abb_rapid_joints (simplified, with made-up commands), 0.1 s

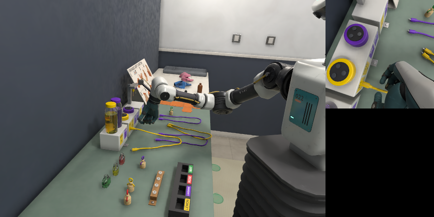R joints 15 52 96 42 -91 135, 487 -528 69, 60 31 -74, -37 -71 -60, 10, tips 17 29 107, 18 65 108, 7 44 74, -10 40 66, -21 39 60. Torso joints 299. Base. Camera 632 512 573, -22 -90 -37, -97 22 5
MoveAbsJ [15.5,52.2,96.1,41.5,-91.1,134.5], v10, fine, tool0;
g_MoveTo 10.1;
Set_thumb [17.3,29.0,106.5];
Set_index [17.6,64.7,107.6];
Set_middle [6.6,43.5,74.5];
Set_ring [-9.6,40.5,66.0];
Set_little [-21.3,38.7,59.6];
Set_torso [299.2];
Set_base [0.0,0.0,0.0];

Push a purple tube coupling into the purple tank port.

MoveAbsJ [9.5,52.5,103.9,32.6,-88.8,142.0], v400, fine, tool0;
g_MoveTo 11.3;
Set_thumb [17.4,28.3,106.6];
Set_index [17.6,65.4,107.6];
Set_middle [6.6,43.5,74.6];
Set_ring [-9.7,40.4,66.6];
Set_little [-20.7,38.6,59.4];
Set_base [0.0,0.1,0.0];
